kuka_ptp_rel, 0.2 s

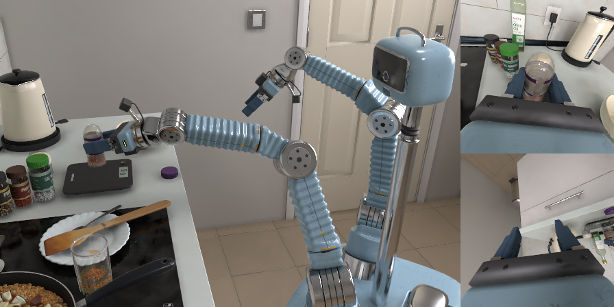R joints 78 -26 79 76 22 70 -22, 490 -96 1003, 61 27 -74, -40 92 0, 70. L joints 124 -40 78 71 47 28 157, 665 400 1023, 87 40 -27, 42 -91 -1, 46. Torso joints 249. Camera -215 1117 1524, 48 -76 -44, -84 -54 0

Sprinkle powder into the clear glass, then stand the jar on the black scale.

R: PTP_REL {A1 -0.05, A2 0.00, A3 -0.04, A4 0.02, A5 -0.01, A6 0.00, A7 0.00}
L: PTP_REL {A1 1.10, A2 -1.02, A3 2.68, A4 1.98, A5 1.47, A6 -3.45, A7 -0.85}
L: GRIP(36.4)
